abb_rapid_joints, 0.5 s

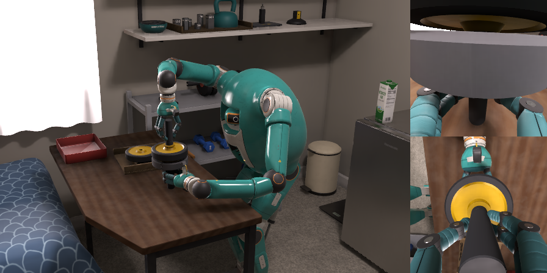R joints 130 17 -82 58 -70 92 -118, 501 125 237, -1 1 -100, 99 10 -1, 22, tips 0 -20 146, 12 21 147, -12 18 146. L joints 36 39 -8 86 -58 70 -172, 498 134 73, 11 -99 -9, -99 -11 1, 25, tips 0 22 145, 12 -21 146, -12 -21 146. Torso joints 423. Base. Camera 1175 1773 893, -43 -84 -35, -89 45 1
T_ROB_R: MoveAbsJ [130.2,17.2,-82.0,57.6,-69.7,91.9,-117.8], vmax, fine, tool0;
T_ROB_R: g_MoveTo 22.4;
T_ROB_R: Set_thumb [0.0,-19.8,145.6];
T_ROB_R: Set_index [11.5,21.3,146.8];
T_ROB_R: Set_middle [-11.5,18.3,146.2];
T_ROB_L: MoveAbsJ [35.9,39.0,-7.9,86.1,-58.4,70.1,-171.6], vmax, fine, tool0;
T_ROB_L: g_MoveTo 25.2;
T_ROB_L: Set_thumb [0.0,21.6,144.8];
T_ROB_L: Set_index [11.5,-20.8,146.2];
T_ROB_L: Set_middle [-11.5,-20.6,146.0];
Set_torso [423.3];
Set_base [0.0,0.0,0.0];

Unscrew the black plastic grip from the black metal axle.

T_ROB_R: MoveAbsJ [128.4,16.5,-78.0,56.8,-73.4,94.4,-161.6], vmax, fine, tool0;
T_ROB_R: g_MoveTo 26.9;
T_ROB_R: Set_thumb [0.0,-22.9,145.7];
T_ROB_R: Set_index [11.5,24.2,147.0];
T_ROB_R: Set_middle [-11.5,21.0,146.3];
T_ROB_L: MoveAbsJ [35.8,39.0,-8.0,86.1,-58.5,70.3,-171.8], vmax, fine, tool0;
T_ROB_L: g_MoveTo 10.6;
T_ROB_L: Set_thumb [0.0,-1.9,134.5];
T_ROB_L: Set_index [11.5,0.4,137.7];
T_ROB_L: Set_middle [-11.5,-0.9,138.1];
Set_base [0.1,0.0,0.0];
